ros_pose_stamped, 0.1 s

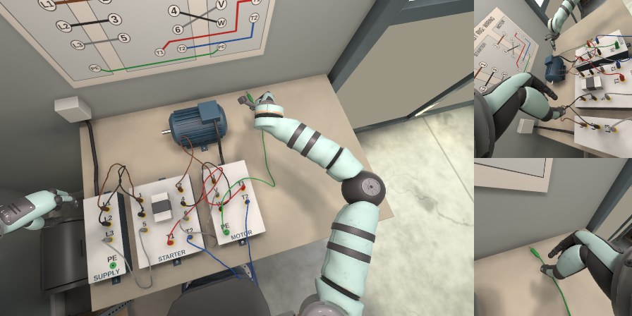R 726 -292 98, 41 28 -87, 56 -83 0, 10, tips 13 23 104, 13 55 106, 5 37 62. L 462 214 295, 0 0 -100, -62 79 0, 10, tips 13 -23 104, 13 -55 106, 6 -37 62. Base. Camera 330 -73 781, 30 -14 -94, -27 -96 6
right_pose: {position: {x: 0.7258, y: -0.2924, z: 0.0980}, orientation: {x: -0.924, y: -0.282, z: -0.246, w: 0.077}}
right_gripper: {position: 0.0096}
right_thumb: {thumb_x: 0.0132, thumb_y: 0.0234, thumb_z: 0.1042}
right_index: {index_x: 0.0130, index_y: 0.0547, index_z: 0.1055}
right_middle: {middle_x: 0.0053, middle_y: 0.0367, middle_z: 0.0623}
left_pose: {position: {x: 0.4620, y: 0.2137, z: 0.2954}, orientation: {x: 0.328, y: -0.945, z: 0.000, w: 0.000}}
left_gripper: {position: 0.0103}
left_thumb: {thumb_x: 0.0128, thumb_y: -0.0229, thumb_z: 0.1044}
left_index: {index_x: 0.0127, index_y: -0.0551, index_z: 0.1055}
left_middle: {middle_x: 0.0056, middle_y: -0.0366, middle_z: 0.0623}
base: {forward: 0.0000, left: 0.0000, turn_left: 0.000}

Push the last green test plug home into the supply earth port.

right_pose: {position: {x: 0.7580, y: -0.3105, z: 0.0788}, orientation: {x: -0.941, y: -0.176, z: -0.284, w: 0.053}}
right_gripper: {position: 0.0097}
right_thumb: {thumb_x: 0.0132, thumb_y: 0.0234, thumb_z: 0.1043}
right_index: {index_x: 0.0129, index_y: 0.0550, index_z: 0.1056}
right_middle: {middle_x: 0.0053, middle_y: 0.0368, middle_z: 0.0628}
left_pose: {position: {x: 0.4622, y: 0.2137, z: 0.2953}, orientation: {x: 0.328, y: -0.945, z: 0.000, w: 0.001}}
left_gripper: {position: 0.0102}
left_thumb: {thumb_x: 0.0127, thumb_y: -0.0230, thumb_z: 0.1044}
left_index: {index_x: 0.0126, index_y: -0.0549, index_z: 0.1055}
left_middle: {middle_x: 0.0055, middle_y: -0.0366, middle_z: 0.0624}
base: {forward: 0.0000, left: 0.0001, turn_left: 0.000}
